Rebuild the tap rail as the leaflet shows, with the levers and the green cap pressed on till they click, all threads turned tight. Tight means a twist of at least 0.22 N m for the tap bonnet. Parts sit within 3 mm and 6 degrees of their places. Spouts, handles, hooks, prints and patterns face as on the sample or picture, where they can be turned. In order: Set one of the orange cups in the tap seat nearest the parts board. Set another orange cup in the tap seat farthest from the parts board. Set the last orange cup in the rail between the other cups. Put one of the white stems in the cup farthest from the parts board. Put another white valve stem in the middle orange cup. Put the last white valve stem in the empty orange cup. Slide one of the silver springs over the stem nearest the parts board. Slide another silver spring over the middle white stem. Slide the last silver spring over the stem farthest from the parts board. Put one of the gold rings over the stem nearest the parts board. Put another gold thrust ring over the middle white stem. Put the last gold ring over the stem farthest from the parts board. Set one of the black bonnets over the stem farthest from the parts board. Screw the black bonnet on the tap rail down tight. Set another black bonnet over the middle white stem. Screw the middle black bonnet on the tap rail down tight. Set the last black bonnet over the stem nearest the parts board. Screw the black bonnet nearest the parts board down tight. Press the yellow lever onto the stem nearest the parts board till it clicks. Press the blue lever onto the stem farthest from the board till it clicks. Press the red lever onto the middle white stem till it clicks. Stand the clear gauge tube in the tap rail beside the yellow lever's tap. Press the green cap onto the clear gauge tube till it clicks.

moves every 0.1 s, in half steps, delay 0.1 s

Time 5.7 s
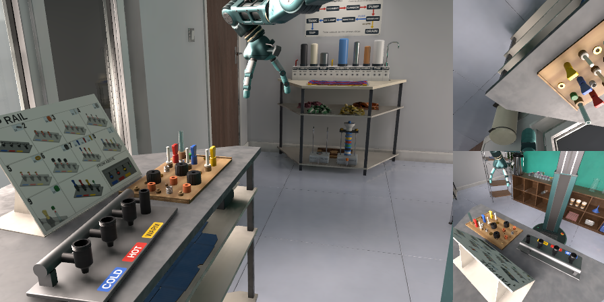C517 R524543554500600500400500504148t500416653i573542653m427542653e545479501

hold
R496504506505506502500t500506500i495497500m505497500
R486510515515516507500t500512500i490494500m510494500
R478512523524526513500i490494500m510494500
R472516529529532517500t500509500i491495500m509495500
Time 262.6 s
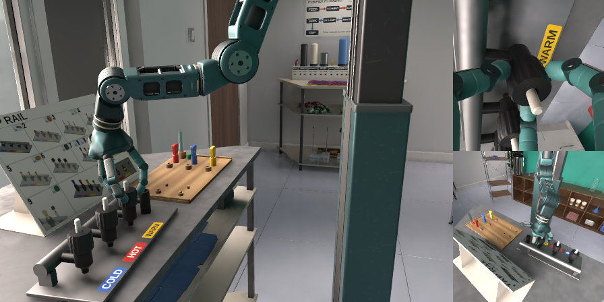C517 R440585455526596486583471452039t500472652i523513652m476514652e503516472

R500500500500508500500t500511496i484491493m515492494
R501498502500546500500t500513495i482490491m517491492
R504498503500588500500t500514494i480489490m519489491
R504500503500608500500t500513495i482490491m516491492
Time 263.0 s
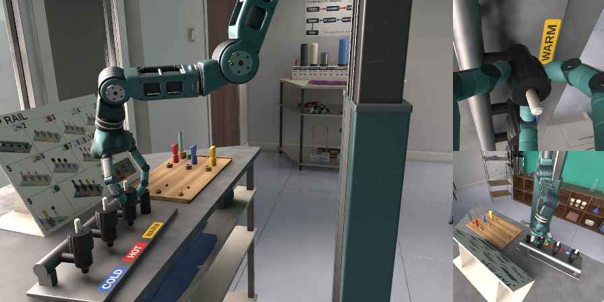C517 R440586455519596478562471427038t500472652i523513652m476514652e503516472

R504500503500610500500t500511496i485491493m514492494
R504498500500610500500t500512496i483490492m516491493
R504498500500610500500t500514494i481489490m518490491
R504500498500610500500t500515494i480488490m519489491
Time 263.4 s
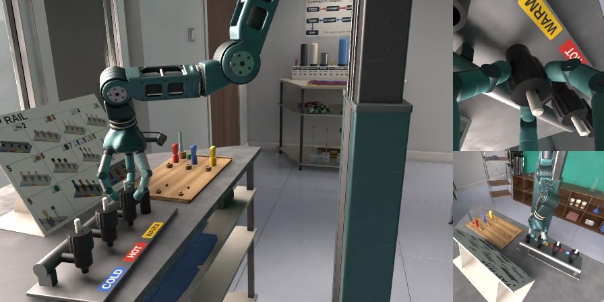C517 R441586455496596471488471405038t500472652i523513652m476514652e504516472

R504500498500610500500
R503498496499610498500
R501498497499610498500
R501500497500608500500
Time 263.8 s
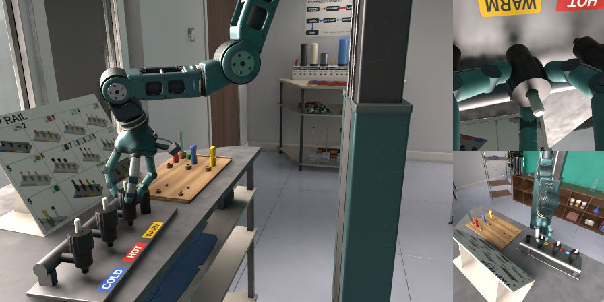C517 R441586455476596483422471445037t500473652i523513652m476514652e504516472

R500498496500610500500
R498498496500610500500
R498500496500610500500
R498500496499610503500
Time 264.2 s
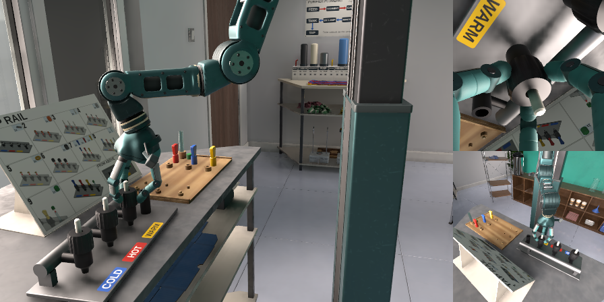C517 R441586454472596507406471520037t500473652i523513652m476514652e503516471

R496500497499610503500
R496500497500610500500
R496500500500610500500
R496500500501610502500
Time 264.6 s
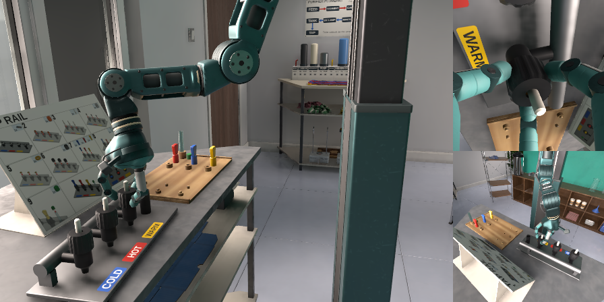C517 R440586454486596526452471583037t500473652i522513652m476514652e503516471

R496498500501602502500
R498498501500564500500
hold
hold
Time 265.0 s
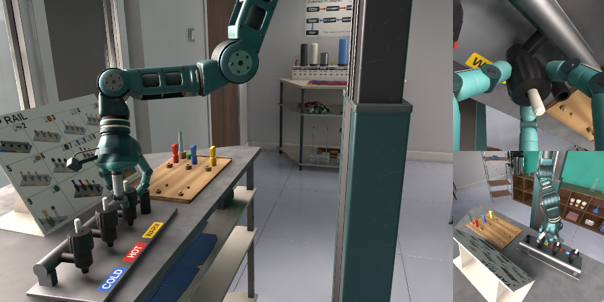C517 R440586454500596529497471596037t500473652i522513652m476514652e503516471

R500500500501500502500
hold
hold
Rt500511496i485491493m515491493
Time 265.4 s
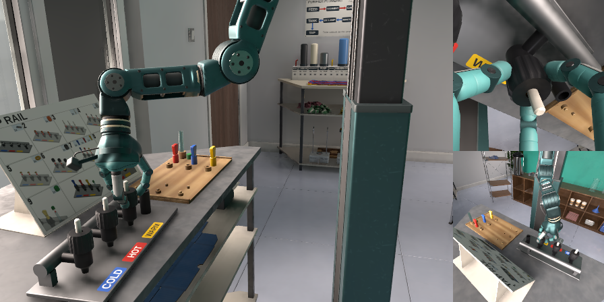C517 R440586454499596529498471596037t500473652i523513652m476514652e503516471

Rt500504499i495497498m505497498
Rt500499500i501500500m499500500
Rt500499500i501501500
Rt500498500i501501500m499501500
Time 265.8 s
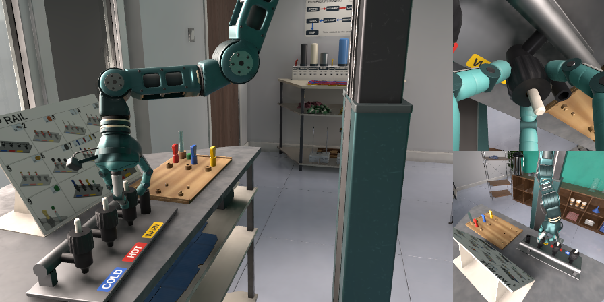C517 R440586454499596529498471596041t500471652i524514652m475515652e503516471

Rt500498500i502501500m498501500
Rt500496500i503502500m497502500
hold
Rt500499500i503502500
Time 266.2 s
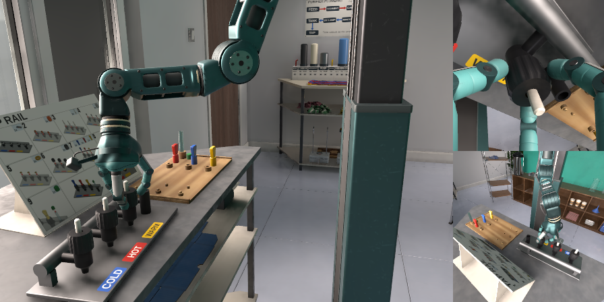C517 R440586454499596529498471596047t500467652i527515652m472516652e503516471

Rt500499500
R503498501500492500500i502501500
R503498501500454500500
R504500503500412500500m499500500
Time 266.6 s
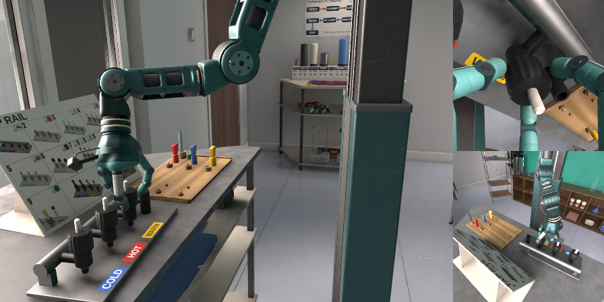C517 R440586454495596529484470594050t500466652i529517653m471517652e503516471

R504500503500394500500
R504500503499392498500
R504498503499390498500
R502498504500390500500
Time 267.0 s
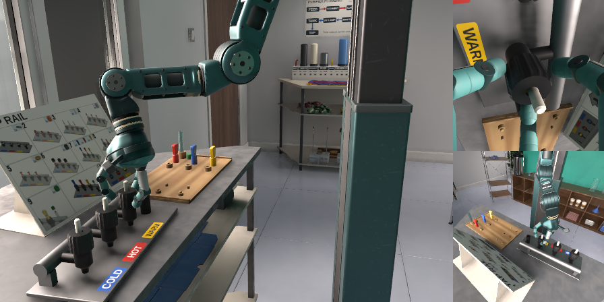C517 R441585455475596516420471552051t500466652i529517653m471517652e504516472

R501500502500390500500
R499500503500390500500
R499500503500390500500
R497500504500390500500
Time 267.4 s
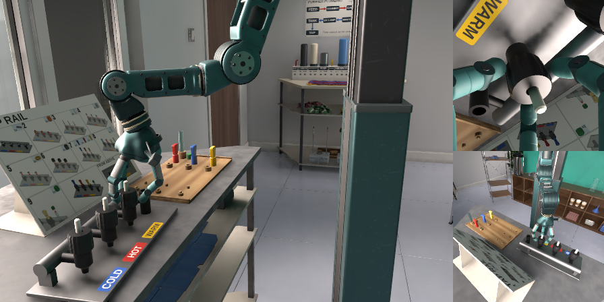C517 R441585455471595492408470476051t500466652i529517653m471517652e504516472

R496500502502390499500
R496500502500390500500
R498500501500390500500
R498500501500390500500
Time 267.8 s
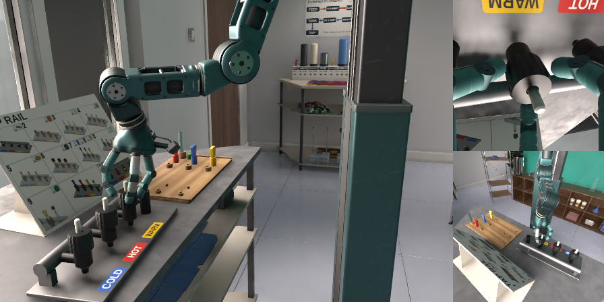C517 R440586455486596474455470416051t500466652i529517653m471517652e504516472

R497500499500390500500
R497500499500390500500
R497500499500390500500
R498500496501390502500
